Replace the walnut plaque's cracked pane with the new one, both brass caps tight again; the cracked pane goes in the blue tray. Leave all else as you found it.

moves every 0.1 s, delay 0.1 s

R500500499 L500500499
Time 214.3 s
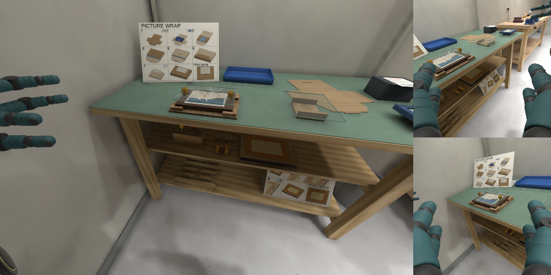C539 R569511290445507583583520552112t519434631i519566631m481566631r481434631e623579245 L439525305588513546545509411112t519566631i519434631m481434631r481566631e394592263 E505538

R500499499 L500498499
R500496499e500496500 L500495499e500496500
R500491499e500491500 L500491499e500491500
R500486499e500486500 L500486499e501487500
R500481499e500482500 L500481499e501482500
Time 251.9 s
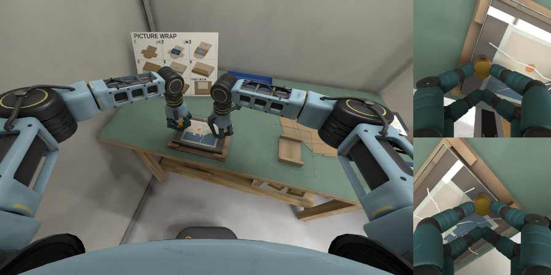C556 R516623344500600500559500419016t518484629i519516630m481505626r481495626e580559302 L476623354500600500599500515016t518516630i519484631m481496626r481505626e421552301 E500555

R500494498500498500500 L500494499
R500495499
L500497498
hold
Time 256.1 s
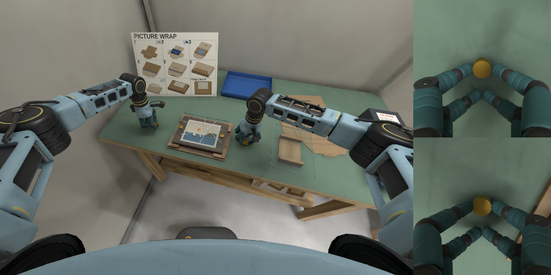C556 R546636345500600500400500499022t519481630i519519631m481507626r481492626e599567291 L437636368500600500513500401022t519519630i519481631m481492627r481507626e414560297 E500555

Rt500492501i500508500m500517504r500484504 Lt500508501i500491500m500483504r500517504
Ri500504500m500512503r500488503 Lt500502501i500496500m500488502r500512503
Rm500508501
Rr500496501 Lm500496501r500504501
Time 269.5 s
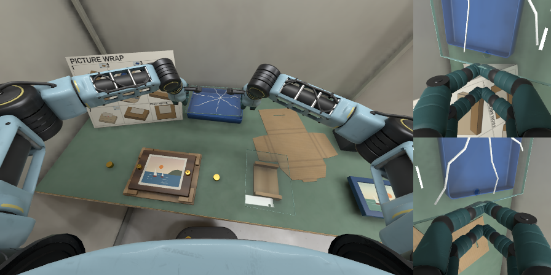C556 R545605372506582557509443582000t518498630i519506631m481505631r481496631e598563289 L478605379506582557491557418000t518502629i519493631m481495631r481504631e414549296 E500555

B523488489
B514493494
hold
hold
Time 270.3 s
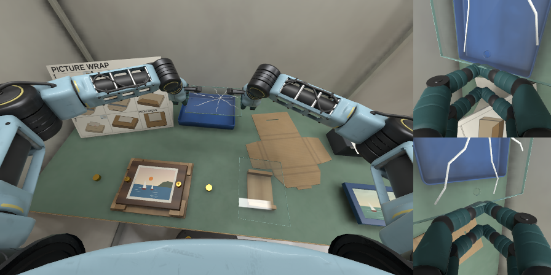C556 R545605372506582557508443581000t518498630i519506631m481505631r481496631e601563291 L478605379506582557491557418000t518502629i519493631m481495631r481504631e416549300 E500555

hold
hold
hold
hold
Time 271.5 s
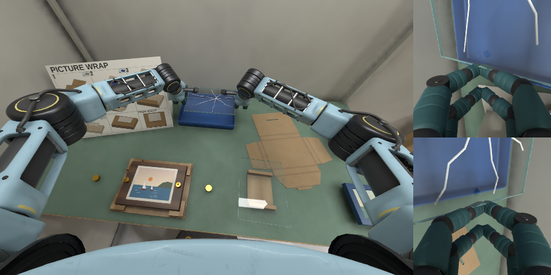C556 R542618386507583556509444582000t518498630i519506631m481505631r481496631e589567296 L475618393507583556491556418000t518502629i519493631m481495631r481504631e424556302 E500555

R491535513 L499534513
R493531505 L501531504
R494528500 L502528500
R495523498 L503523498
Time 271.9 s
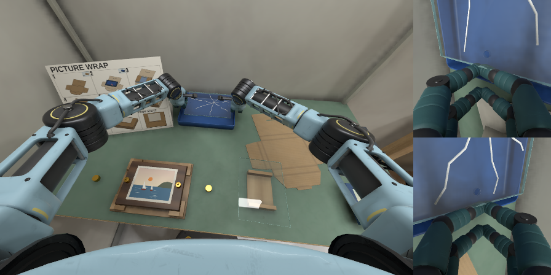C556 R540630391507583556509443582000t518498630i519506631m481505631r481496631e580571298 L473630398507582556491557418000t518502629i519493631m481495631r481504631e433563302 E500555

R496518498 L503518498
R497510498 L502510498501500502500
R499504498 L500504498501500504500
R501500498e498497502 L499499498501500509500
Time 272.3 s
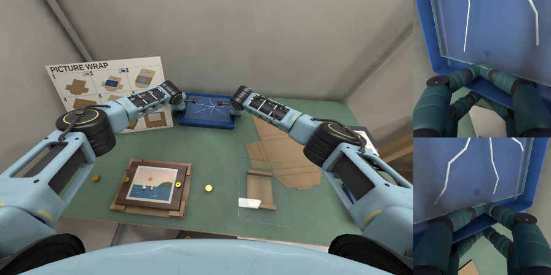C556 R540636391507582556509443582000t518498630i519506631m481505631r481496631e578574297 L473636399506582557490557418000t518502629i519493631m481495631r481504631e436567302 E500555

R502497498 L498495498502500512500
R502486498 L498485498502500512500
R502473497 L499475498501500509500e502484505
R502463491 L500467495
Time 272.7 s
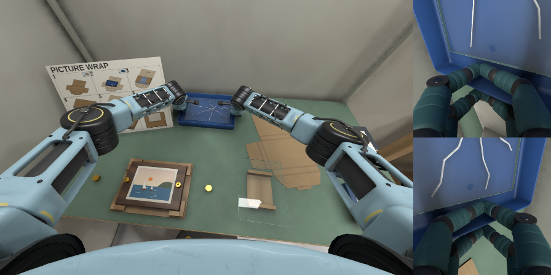C556 R540634390507582557509443582000t518498630i519507631m481505631r481496631e579573297 L472634399496581558483557419000t519502629i519493631m481495631r481504631e438566302 E500555

R503458483 L501464489500500503500
R505454469 L502460477
R506450457500501500500e538483489 L504457465
R507448447499502500500 L505454456
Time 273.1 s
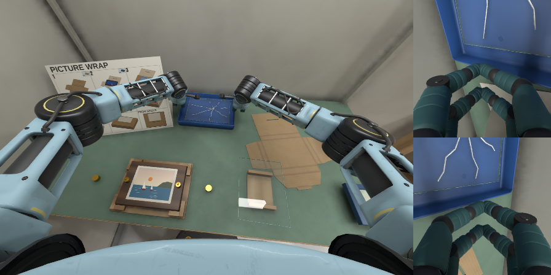C556 R541620384507582557509443581000t519498630i519507631m481505631r481496631e587569296 L473622395494581558481556420000t519502629i519493631m481495631r481504631e432558303 E500555

R506450442498504500500 L507454454499501500500
R499460437497512500500 L509458460496510499500e472476492
R490473433496522500500 L512464471493520497500
R482485430496531500500 L513474486491531494500
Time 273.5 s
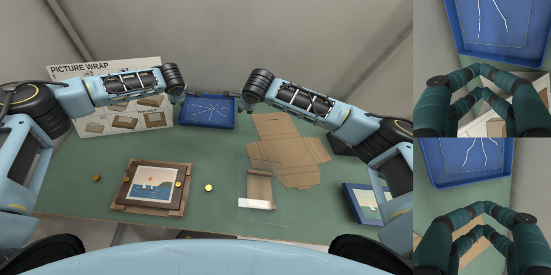C556 R542605365510582556516443581000t519498630i519507631m481505631r481496631e599564292 L475607381497582558476555420000t519502629i519493631m481495631r481504631e419549301 E500555

R477492428496536500500e472505515 L513484499492537492500
R475496428498539499500e465500519 L513492508494540490500
R475497430500538498500e463478524 L513495511498539489500
R480497441502533497500e464462524 L511496510500532490500
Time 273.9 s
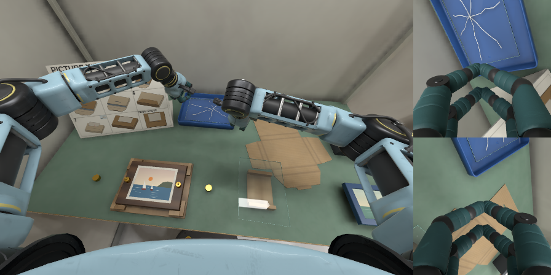C556 R535602341530584545547446570000t519498630i519507631m481505631r481496631e593565295 L481602380525586545449551431000t519502629i519493631m481495631r481504631e415548299 E500555

R487497454502525496500e471459519 L508497508502524492500
R494498471501516497500e481472511 L505498504502514495500
Re490486505
hold
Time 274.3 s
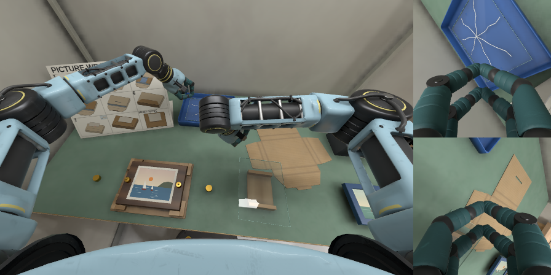C556 R531602327543582538562442554000t519498630i519507631m481505631r481496631e584554301 L484602383543582537437557447000t519502629i519493631m481495631r481504631e416552299 E500555

L501500499
hold
hold
B499501498
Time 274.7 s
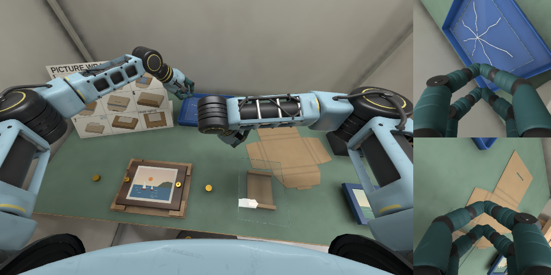C556 R531602326544582536563443553000t519498630i519507631m481505631r481496631e583553302 L484602383544582537437557447000t519502629i519493631m481495631r481504631e416552299 E500555

B497504490
B494507479
B490511467
B486516457
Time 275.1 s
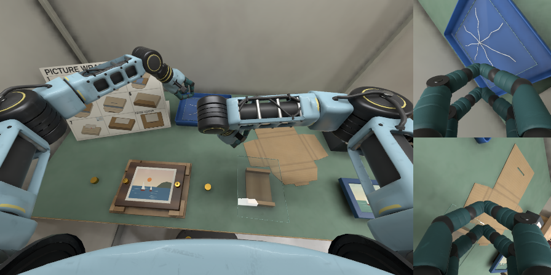C556 R531602326544582536563443553000t519498630i519507631m481505631r481496631e582553303 L484602382544582537437557447000t519502629i519493631m481495631r481504631e415552298 E500555

B484520448
B482522440
B480524433
B478527427
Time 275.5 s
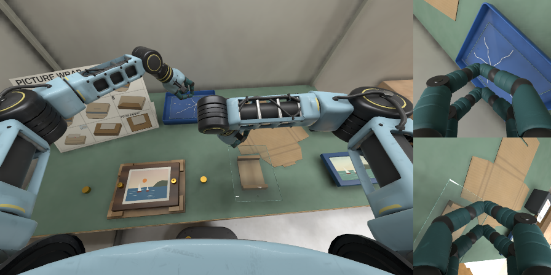C556 R531602326544582536563443553000t519498630i519507631m481505631r481496631e583553302 L484602383544582537437557447000t519502629i519493631m481495631r481504631e416552299 E500555

B477529422
B476530420
B476530419
R499499499 B477530420
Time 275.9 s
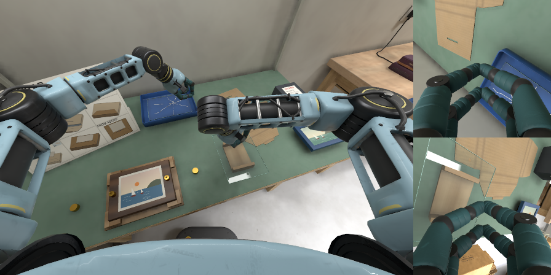C556 R531602326544582536563443553000t519498630i519507631m481505631r481496631e581553306 L484602383544582537437557447000t519502629i519493631m481495631r481504631e415552298 E500555

B477529423
B478527427
B480525433
B482522440
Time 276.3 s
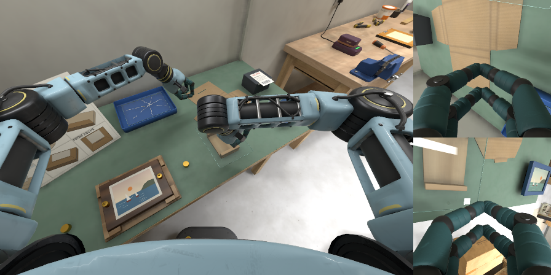C556 R531602327544582536563443553000t519498630i519507631m481505631r481496631e582553305 L484602383544582537437557447000t519502629i519493631m481495631r481504631e415553298 E500555

B484519448
B487515457
B490512468
B494508479
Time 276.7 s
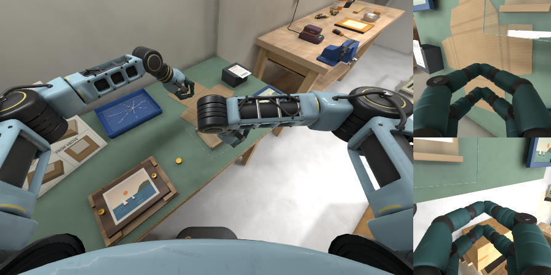C556 R531602327544582536563443553000t519498630i519507631m481505631r481496631e582553304 L484602383544582537437557447000t519502629i519493631m481495631r481504631e416553299 E500555

B497504490
hold
hold
hold
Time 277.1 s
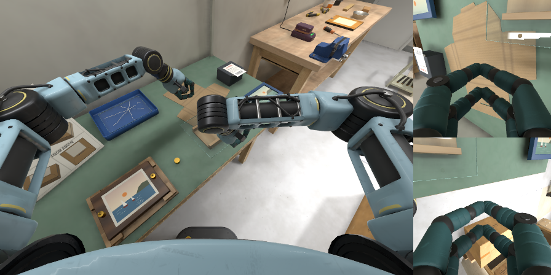C556 R531602327544582536563443553000t519498630i519507631m481505631r481496631e583553302 L484602383544582537437557447000t519502629i519493631m481495631r481504631e416553299 E500555

hold
hold
hold
hold
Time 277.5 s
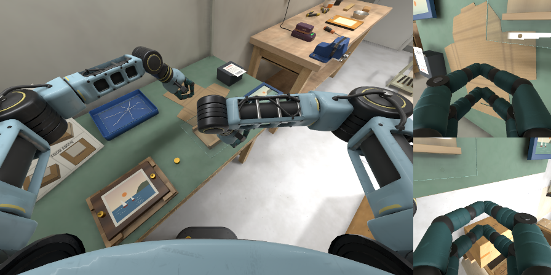C556 R531602326544582536563443553000t519498630i519507631m481505631r481496631e583553302 L484602383544582537437557447000t519502629i519493631m481495631r481504631e416552299 E500555

R500514499e498496501 L500514499
R498530500e495495502 L499529500
R497547500e488492504 L498547501
R497555501e485499504 L497555502
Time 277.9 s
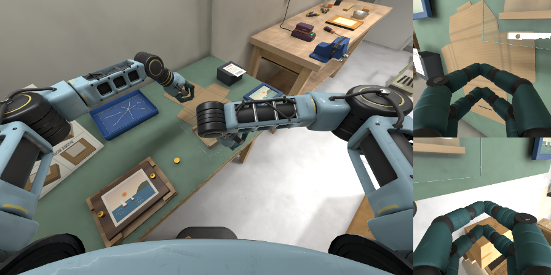C556 R530608327545582536562443553000t519498630i519507631m481505631r481496631e582552302 L484608383544582537437557447000t519502629i519493631m481495631r481504631e416554299 E500555

R498552500501500501500e486505503 L497552501501501500500
R499540500 L498540500
R500524499 L499524499
R500511498500500501500
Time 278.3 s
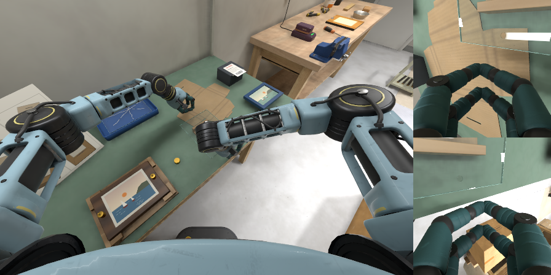C556 R530624327545581537563442552000t519498630i519507631m481505631r481496631e577553303 L483624384544582536437557448000t519502629i519493631m481495631r481504631e419562299 E500555

hold
R500500499
hold
hold
R500508500 L502508497
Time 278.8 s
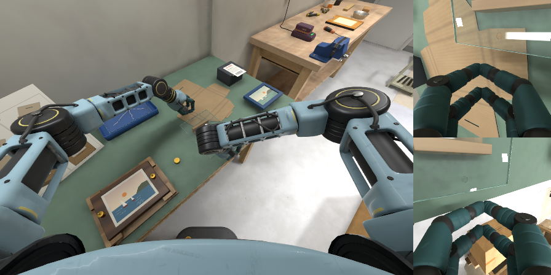C556 R529626327544582537563443552000t519498630i519507631m481505631r481496631e577554303 L483626384544582537437557448000t519502629i519493631m481495631r481504631e420563299 E500555

R501516500500501500500 L504516496
R500521500 L505520495
R500519500 L504519496
R498513502 L504512495500500500500
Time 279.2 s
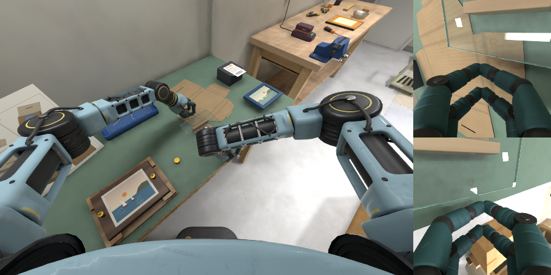C556 R529631327545582536563443552000t519498630i519507631m481505631r481496631e576557303 L484631383544582537437557448000t519502629i519493631m481495631r481504631e421566299 E500555

R496506503 L505506493
R495502504 L506501492
R495500505 L505499493
L504499494
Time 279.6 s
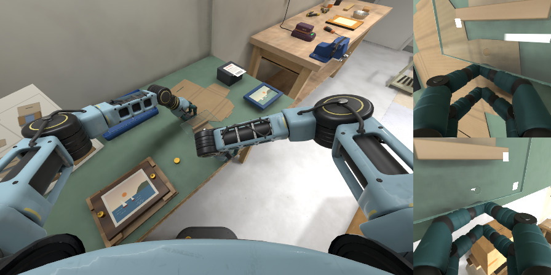C556 R528633329545582536563442552000t518498630i519507631m481505631r481496631e574559303 L485633382544582537437557448000t519502629i519493631m481495631r481504631e421567299 E500555

R498497503 L504498495
R498489503 L504489495
R498477503 L503478495
R498462502501498501500e506479502 L498463491499497500500e484480498
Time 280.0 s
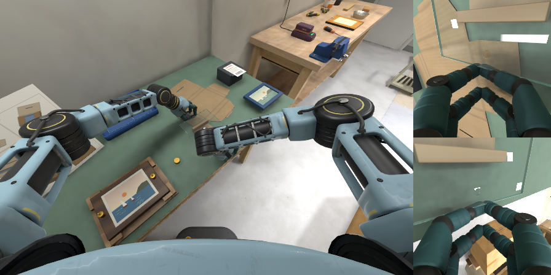C556 R528632329545582536563443553000t518498630i519506631m481505631r481496631e574558303 L485631381544582537436557448000t518502629i519493631m481495631r481504631e421567298 E500555

R498453501501494501500e510473501 L492454484499492500500e474473495
R498453501501485500500e514469500 L479454471499484500500
R498459503501478500500 L467460458500476500500
R495467505500472500500 L460469447500471499500
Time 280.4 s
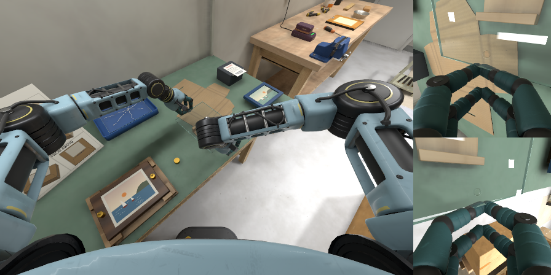C556 R528618329540582541557443559000t518498630i519506631m481505631r481496631e578550303 L480617376540582541442557442000t518502629i519493631m481495631r481504631e412558296 E500555

R493472507500470500500 L459473442500469499500
R490475508500469500500 L462477440499468499500e458485461
R488478509501470500500 L467479442499469499500
R488482508501475500500 L475483451499474500500
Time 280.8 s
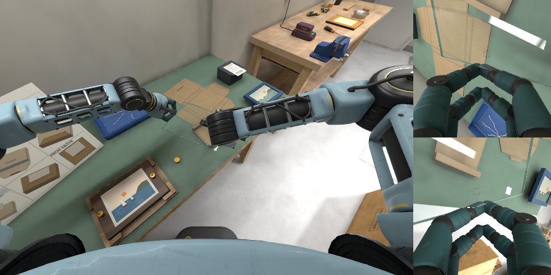C556 R526609332523582552533443575000t518498630i519506631m481505631r481496631e586543301 L464608359524582553466558426000t518502629i519493631m481495631r481504631e394552284 E500555

R489486507501482500500 L483487462499480500500
R492491504500489501500 L492492477499488500500
hold
L502498495
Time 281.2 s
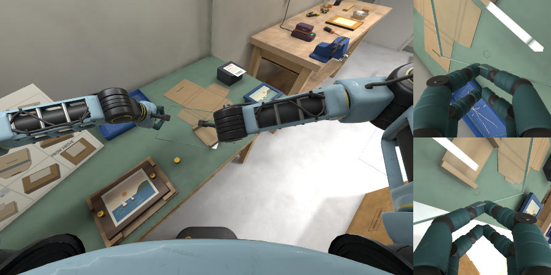C556 R523605334512582556517443580000t518498630i519506631m481505631r481496631e590540299 L457605348512582556483558420000t518502629i519493631m481495631r481504631e387551275 E500555

R497498500 L504498497500499500500
hold
hold
hold
B500499502
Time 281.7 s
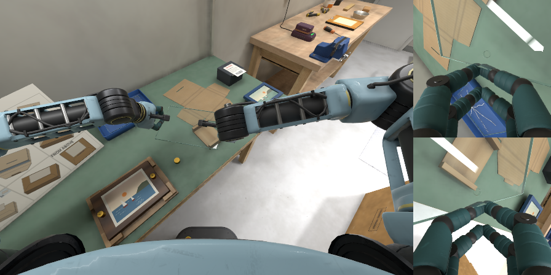C556 R523605334511582556516443581000t518498630i519506631m481505631r481496631e590540299 L457605348511582556484557420000t518502629i519493631m481495631r481504631e387550275 E500555

B499498509
B498495519
B498492529
B497489539
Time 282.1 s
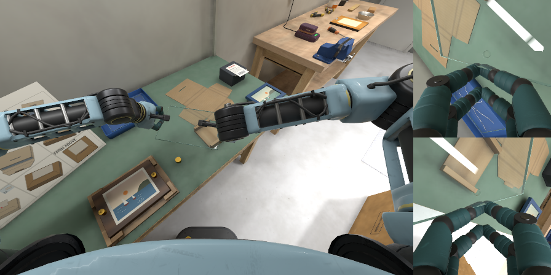C556 R523605334511582556516443581000t518498630i519506631m481505631r481496631e590539299 L457605347511582556484557420000t518502629i519493631m481495631r481504631e387550275 E500555

B496487548
B496485556
B496483563
B495481570
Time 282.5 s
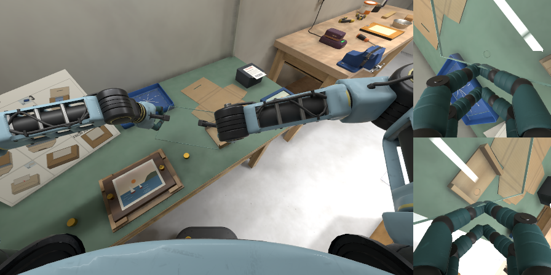C556 R523605334511582556516443581000t518498630i519506631m481505631r481496631e590540299 L457605348511582556484557420000t518502629i519493631m481495631r481504631e387550275 E500555

B495480575
B495479578
B494478581
B494478583
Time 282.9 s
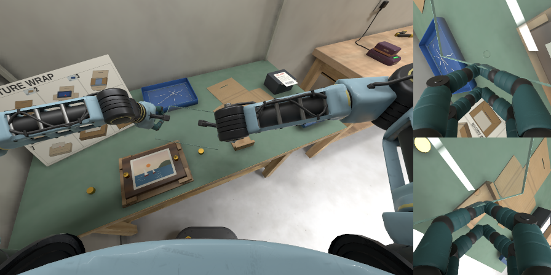C556 R523605334511582556516443581000t518498630i519506631m481505631r481496631e590540299 L457605348512582556484557420000t518502629i519493631m481495631r481504631e387550275 E500555

B495478582
B495478580
B495479578
B495480574
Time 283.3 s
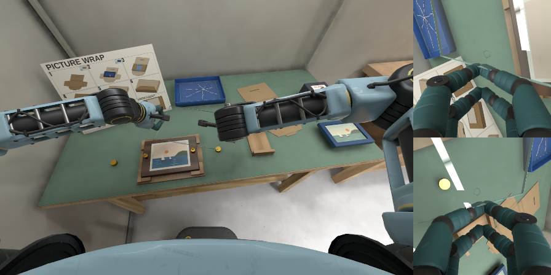C556 R523605334511582556516443581000t518498630i519506631m481505631r481496631e590540299 L457605348512582556484557420000t518502629i519493631m481495631r481504631e387550275 E500555

B495481569
B495483563
B496485555
B497488547
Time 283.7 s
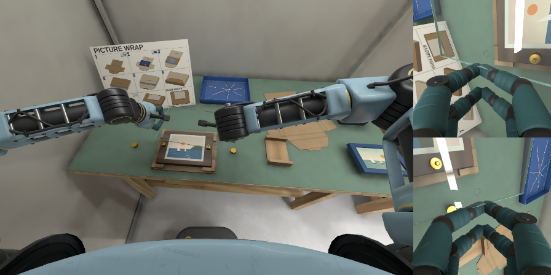C556 R523605334511582556516443581000t518498630i519506631m481505631r481496631e590540299 L457605348511582556484557420000t518502629i519493631m481495631r481504631e387550275 E500555

B497490538
B498492528
B498495518
hold
